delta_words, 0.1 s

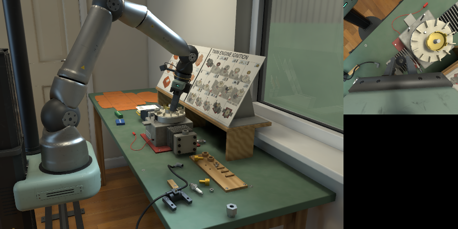R 6 344 1248, -26 96 6, 25 1 97, 28. Base. Camera 539, 0 29 96, 100 0 0

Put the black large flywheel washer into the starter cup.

R left 9 up 12 away 56 ccw 2 close 4 B500500500
